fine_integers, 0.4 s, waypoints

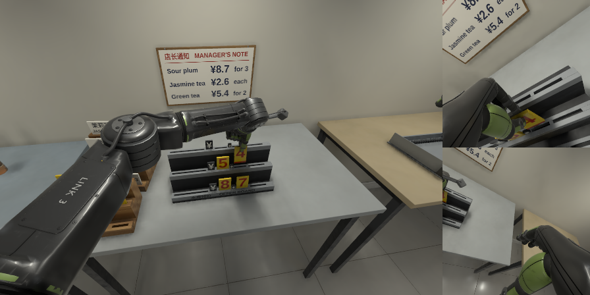R 411 -338 474, 0 0 -100, 100 0 0, 96, tips 15 -12 123, 21 106 124, 4 106 125, -13 107 122, -28 104 102. L 656 21 194, 3 1 -100, -92 -40 -3, 0, tips 15 -35 125, 17 -51 125, 7 -45 65, -10 -42 57, -22 -41 52. Base. Head 9 37. Camera 110 10 604, 79 12 -61, 15 -99 0
41149,-33791,47369,-22206,-22184,0,9600,1494,-1202,12307,2112,10563,12425,395,10632,12533,-1255,10667,12163,-2815,10435,10223,65610,2051,19394,-26118,17091,-330,0,1492,-3492,12458,1685,-5115,12543,668,-4473,6454,-974,-4237,5723,-2182,-4094,5235,0,0,0,1499,6506

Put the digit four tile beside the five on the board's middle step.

41170,-33773,47372,-22207,-22176,0,9600,1492,-1200,12307,2112,10562,12425,393,10631,12533,-1256,10666,12164,-2816,10434,10224,65245,1793,17594,-26131,17087,-296,29,1597,-4400,12211,1721,-4861,12430,669,-4474,6445,-979,-4251,5697,-2111,-3999,5310,6,-33,0,1494,6506
